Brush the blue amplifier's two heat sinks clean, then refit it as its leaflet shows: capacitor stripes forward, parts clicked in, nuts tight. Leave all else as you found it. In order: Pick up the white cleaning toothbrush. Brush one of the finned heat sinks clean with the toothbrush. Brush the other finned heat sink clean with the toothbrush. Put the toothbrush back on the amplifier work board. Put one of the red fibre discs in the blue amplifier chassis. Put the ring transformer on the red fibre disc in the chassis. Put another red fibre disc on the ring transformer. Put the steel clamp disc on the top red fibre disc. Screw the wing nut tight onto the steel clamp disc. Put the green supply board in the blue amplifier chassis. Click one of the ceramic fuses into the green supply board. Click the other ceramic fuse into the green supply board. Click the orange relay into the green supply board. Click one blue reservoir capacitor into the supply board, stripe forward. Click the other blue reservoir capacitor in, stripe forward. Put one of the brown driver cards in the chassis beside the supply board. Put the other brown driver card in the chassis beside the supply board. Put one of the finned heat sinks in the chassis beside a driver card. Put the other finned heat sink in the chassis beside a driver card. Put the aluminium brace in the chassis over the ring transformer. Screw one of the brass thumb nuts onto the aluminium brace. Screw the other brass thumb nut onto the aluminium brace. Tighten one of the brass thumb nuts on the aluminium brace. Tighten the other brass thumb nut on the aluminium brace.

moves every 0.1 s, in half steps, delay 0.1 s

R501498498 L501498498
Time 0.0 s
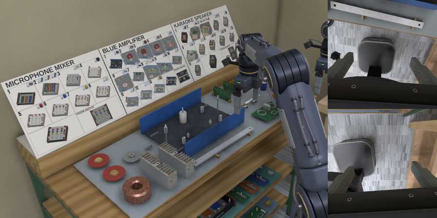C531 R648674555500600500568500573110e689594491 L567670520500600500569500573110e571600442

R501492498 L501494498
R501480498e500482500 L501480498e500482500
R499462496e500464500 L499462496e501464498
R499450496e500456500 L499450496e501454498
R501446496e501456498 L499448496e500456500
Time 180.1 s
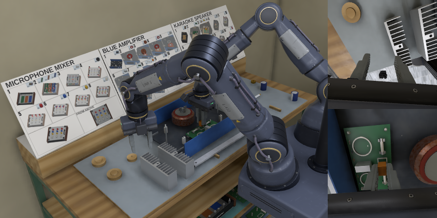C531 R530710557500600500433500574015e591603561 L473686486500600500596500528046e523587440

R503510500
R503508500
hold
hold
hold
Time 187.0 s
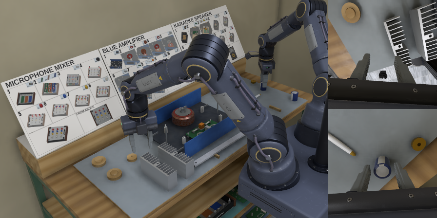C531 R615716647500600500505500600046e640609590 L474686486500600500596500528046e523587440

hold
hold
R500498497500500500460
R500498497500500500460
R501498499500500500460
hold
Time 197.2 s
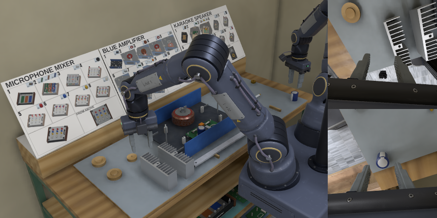C531 R643703616500600500457500590046e657587565 L474686486500600500596500528046e523587440

R504502501
hold
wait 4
R499498499
hold
hold
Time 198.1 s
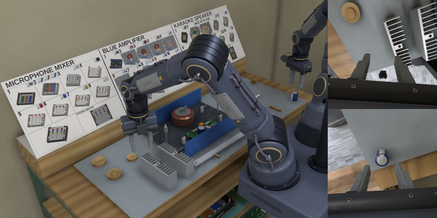C531 R645704617500600500455500589046e657588566 L474686486500600500596500528046e523587440

hold
R500508497
R501520496
R501534496
R501544499
R501544499
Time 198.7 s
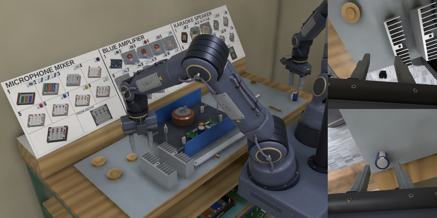C531 R645708617500600500455500589046e657589569 L474686486500600500596500528046e523587440

R501534499
R500522497
R500512497
R501504499
hold
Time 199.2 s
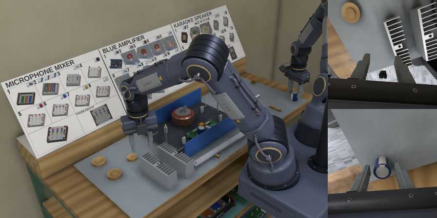C531 R645717617500600500455500589046e655593574 L474686486500600500596500528046e523587440

hold
R501498499500498500460
R501498499500498500460
R501498499500500500460
R501500499501500501460
hold
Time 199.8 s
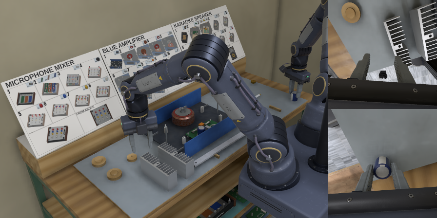C531 R645717617500600500454500589032e656593574 L474686486500600500596500528046e523587440

R500500500500500500500
hold
hold
hold
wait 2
R501486499
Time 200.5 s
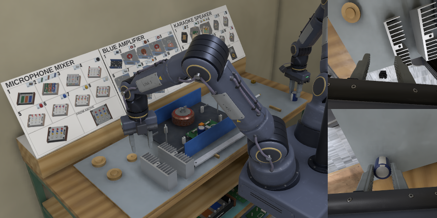C531 R645717617500600500454500589031e655593574 L474686486500600500596500528046e522587440

R497472497
R484458488500508500500
R465450476500516500500
R439448461500526500500
R415452448500534500500
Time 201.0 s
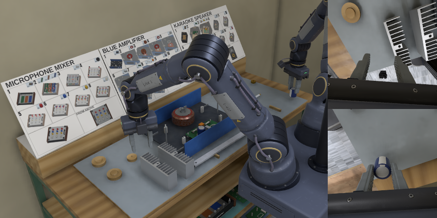C531 R641709615500600500460500591031e655589568 L474686486500600500596500528046e523587440

R401458440500536500500
R395464437500536500500
R395470437499536501500
R395474437499536501500
R393478436499534501500
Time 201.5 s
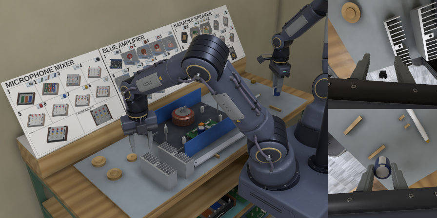C531 R616699600500600500490500599031e650582559 L473686486500600500596500528046e523587440

R393482436500534500500
R393484436500536500500e443496491
R395486437499534501500
R393490436499534501500
R392494435499536501500
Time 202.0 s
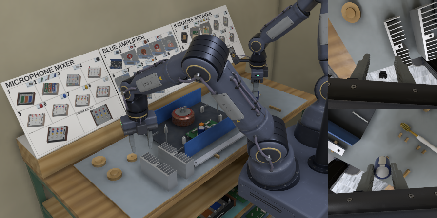C531 R587694583500600500521500598031e637581556 L473686486500600500596500528046e523587440

R392498435500536500500
R395504437501536501500
R395514437500536503500
R401522440499536501500
R415536448499534501500
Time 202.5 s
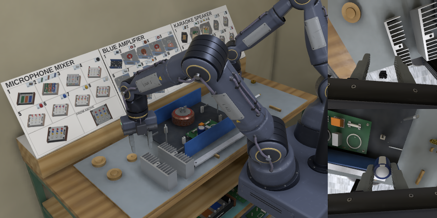C531 R558695566500600501552499586031e615584552 L473686486500600500596500528046e523587440

R436546461500530503500
R463546478500518503500
R484534491500508500500
R497518500
hold
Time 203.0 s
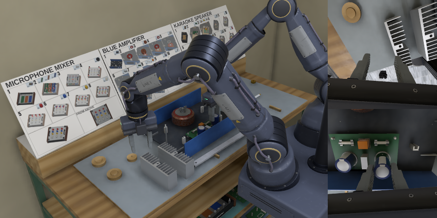C531 R543706557500600500569500573031e597591548 L473686486500600500596500528046e523587440

hold
hold
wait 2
R504498501
hold
R504498501
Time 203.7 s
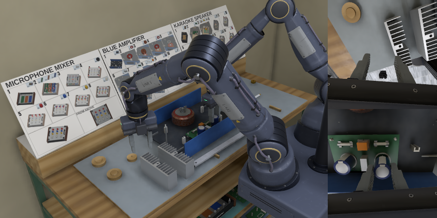C531 R543706557500600500569500573031e597591548 L473686486500600500596500528046e523587440

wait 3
R503502500
R501506499
R503512500
R501512501
hold
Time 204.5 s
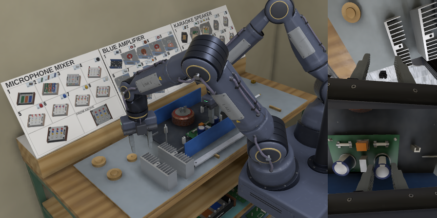C531 R543707557500600500569500573031e596592548 L473686486500600500596500528046e523587440

R503500500
hold
hold
R501498499
R501500499
R501504499
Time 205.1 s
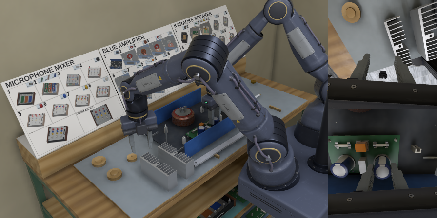C531 R543709557500600500569500573031e596592548 L473686486500600500596500528046e523587440

R501510501
R501512501
R503512500
R503518500
R503520500
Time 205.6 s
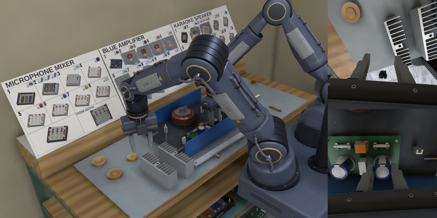C531 R543710557500600500569500573031e595593548 L474686486500600500596500528046e523587440

R503520500
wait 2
R503510500
R503502500500500500511
R503500500
hold
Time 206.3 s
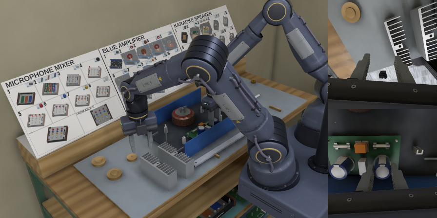C531 R543710557500600500569500573031e595593548 L473686486500600500596500528046e522588440

hold
hold
R503498500
hold
hold
R503486500
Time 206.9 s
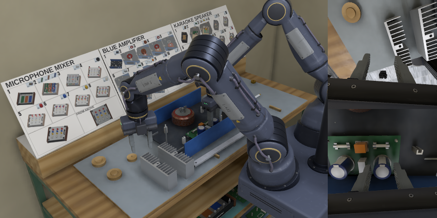C531 R543710557500600500569500573042e595593548 L473686486500600500596500528046e523587440

R501472501
R503454508
R507444525
R513444557500502500500
R516454590500504500500
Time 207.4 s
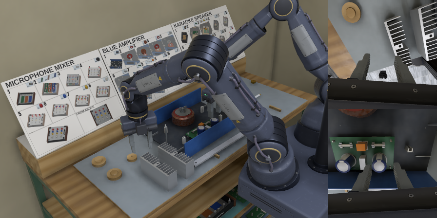C531 R544700561500600500569500573042e600590548 L473686486500600500596500528046e523587440

R520464612500506500500
R521474619500504500482
R523482623500504500500
R522490622500504500500
R522496625501504501500
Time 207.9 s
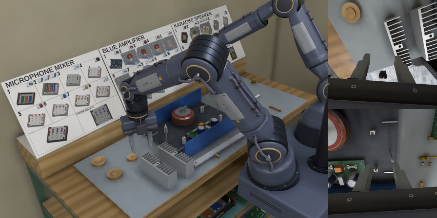C531 R548693591500600500572500570033e607591559 L473686486500600500596500528046e523587440

R521500619501504501500
R519506607500504500500
R516512587500504500500
R511518556
R507518531
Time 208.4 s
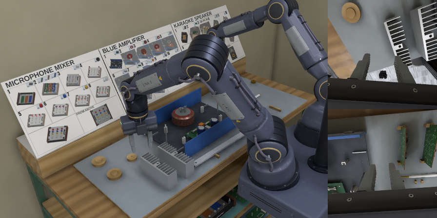C531 R552695619500600499574500567024e606601572 L473686486500600500596500528046e523587440

R503510511
hold
hold
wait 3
R500498497
hold
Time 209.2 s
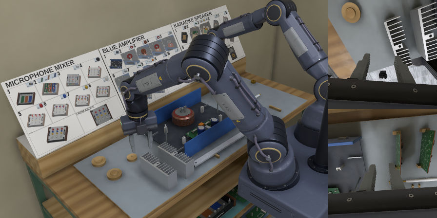C531 R553697621500600500574500567024e606603574 L473686486500600500596500528046e523587440

hold
hold
R510504507
R519514515
R532528527500502500500
R540540533
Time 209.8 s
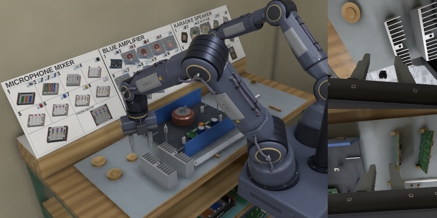C531 R554698623500600500574500567024e606604575 L473686486500600500596500528046e523587440

R537548531
R525548520
R512538508
R504526501
R501512499
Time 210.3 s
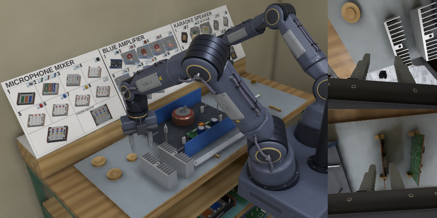C531 R561708629500600500575500567024e607609581 L473686486500600500596500528046e523587440

hold
hold
R503498500500500500476
hold
hold
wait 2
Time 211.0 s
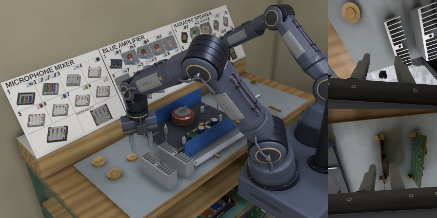C531 R561711629500600500574500567019e607610581 L473686486500600500596500528046e523587440

hold
hold
hold
R503486500
R503472500
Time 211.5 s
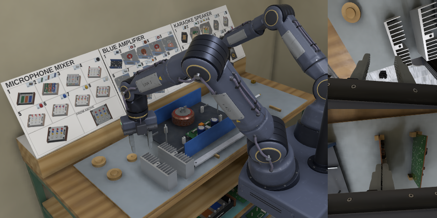C531 R561711629500600500574500567000e607610581 L473686486500600500596500528046e523587440

R501448499
R497428492
R483406474
R468396452
R448406429
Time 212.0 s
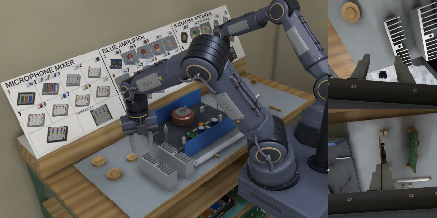C531 R560696627500600500575500567000e609603577 L474686486500600500596500528046e523587440

R438430411
R429456400
R422470392
R422488389
R422498392
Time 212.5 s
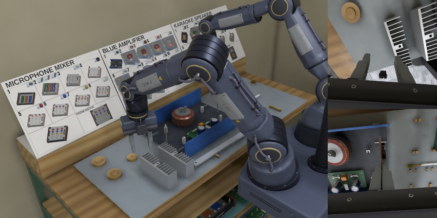C531 R540679601500600500575500567000e605595564 L473686486500600500596500528046e523587440

R422508392
R421514391
R424522393
R422528392
R424536396
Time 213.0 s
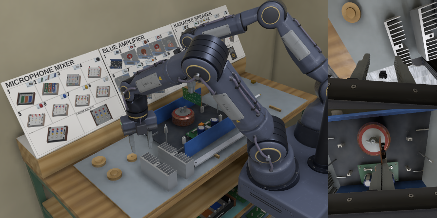C531 R521682575500600500575500567000e592597552 L473686486500600500596500528046e523587440

R427544399
R436550410
R448550426
R468544452
R488532478
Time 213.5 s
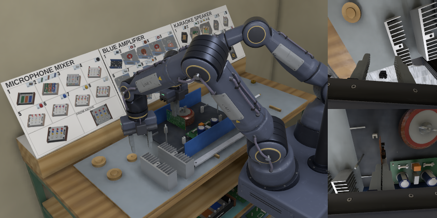C531 R502695549501600500575500567000e576608540 L473686486500600500596500528046e523587440

R498516493
hold
hold
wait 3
R504498501
hold
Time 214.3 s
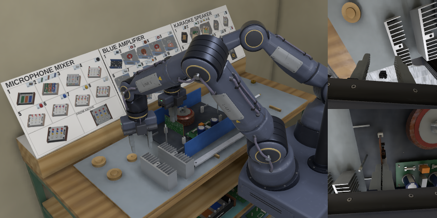C531 R501699547500600500575500567000e574611539 L473686486500600500596500528046e523587440

hold
hold
R503498500503500503500
R504498501509500508500
R506500500509500508500
R504506501
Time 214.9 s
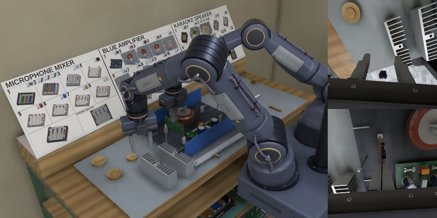C531 R501699547497600504574500567000e575610538 L473686486500600500596500528046e523587440

R503508500501500501500
R504504498
R506502497499498499500
R504502498497500497500
R501506501494500495500
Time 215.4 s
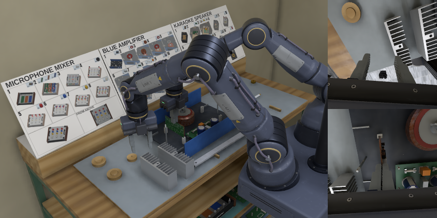C531 R501700547496600504574500567000e575609537 L473686486500600500596500528046e523587440

R500508503494500495500
R500508503496500496500
R501508501
R503506500
R503506500
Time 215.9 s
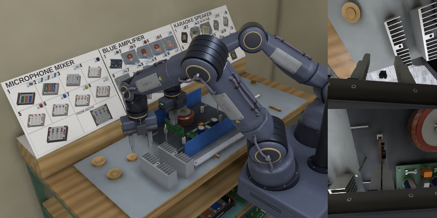C531 R501703548500600500574500567000e573613539 L473686486500600500596500528046e523587440

R501508501
R501508501
R503508500
R504508501
R504510501
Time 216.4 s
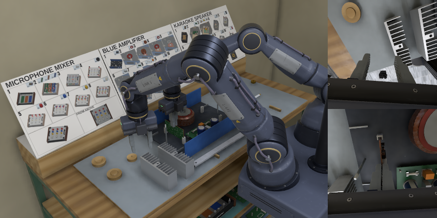C531 R501705548500600500574500567000e572614539 L473686486500600500596500528046e523587440

R503508500
R503508500
R503508500
R503506500
hold
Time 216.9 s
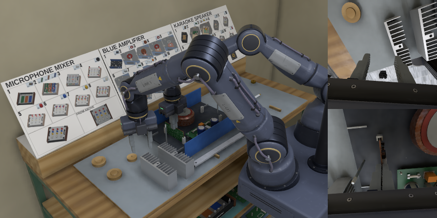C531 R501708548500600500574500567000e572615540 L473686486500600500596500528046e523587440

hold
R503502500500500500516
hold
hold
hold
hold
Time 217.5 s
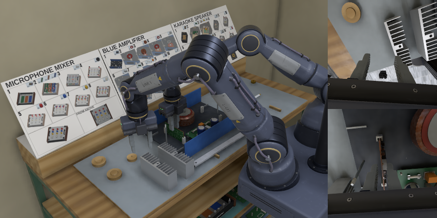C531 R501709548500600500574500567016e571615540 L473686486500600500596500528046e523587440

R503496500
hold
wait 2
R503486500 L512498505500494500500
R504474504 L523500513500488500490
R512466514 L542502525500480500500
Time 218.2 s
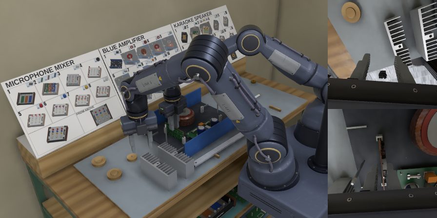C531 R501708548500600500574500567016e572615540 L474686487500600500596500530046e523587440

R525466528500500500508 L560506538500472500500
R545468554 L579512550500466500500
R563472576 L588518555500462500500
R574476591 L582524553500464500500
R576480595 L566526541500470500500
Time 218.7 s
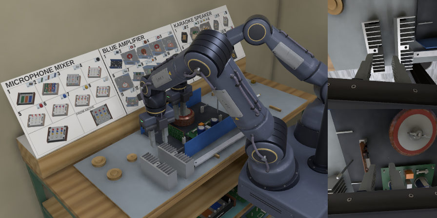C531 R507700556500600500574500567024e579607545 L488688496500600500586500550036e525585443

R579482601 L544528526500478500500
R581484601 L523524513500488500500
R578488598 L510512504
R580488602
R580490599 L503498500
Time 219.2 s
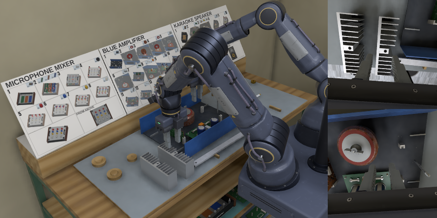C531 R527696582500600500574500567024e593599558 L500695503500600500574500567036e523586448

R581490601
R577494597
R580494602
R578498598
R578500598
